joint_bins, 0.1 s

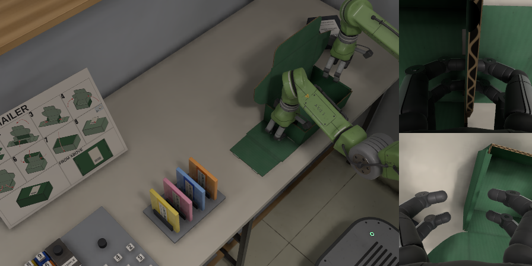R joints -7 -3 58 51 51 -135 -48, 529 -141 102, 0 0 -100, -26 97 0, 55, tips 19 -32 131, 18 39 134, -18 40 133, -18 -31 131. L joints -10 3 32 61 37 -114 -42, 528 124 -3, 5 0 -100, -1 100 0, 0, tips 19 7 127, 18 -5 126, -18 -5 128, -18 7 128. Torso joints 750. Base. Camera 23 961 1237, 44 -41 -80, -68 -73 0

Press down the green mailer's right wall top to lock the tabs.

128 129 125 132 132 124 97 99 128 128 128 128 127 128 128 127 128 128 128 128 128 128 128 128 128 128 128 0 128 128 128 128 128 128 128 128 128 128 128 128 128 128 128 128
